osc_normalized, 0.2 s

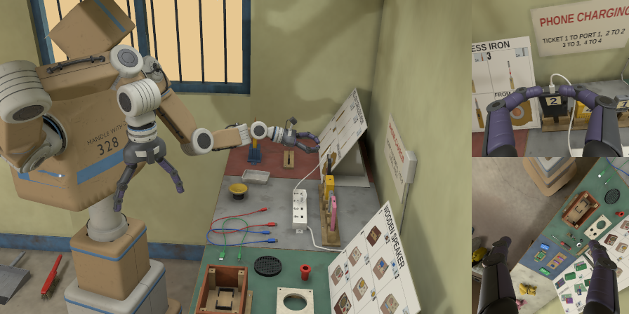R 342 -260 1251, 0 0 -100, 64 77 0, 126, tips 0 -74 146, 0 74 147. L 557 588 1010, 94 26 -22, 25 -97 -7, 23, tips 0 20 130, 0 -19 131. Base. Camera 858 -1056 1854, -32 82 -48, 93 36 -1

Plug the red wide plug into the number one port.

[0.000, 0.000, 0.000, 0.000, 0.000, 0.000, -1.00, 0.000, 0.000, 0.000, 0.000, 0.000, 0.000, -0.093, -0.103, 0.091, 0.232, 0.151, -0.065, 0.65, 0.000, 0.000, 0.000, 0.000, 0.000, 0.000, 0.000, 0.000, 0.000]
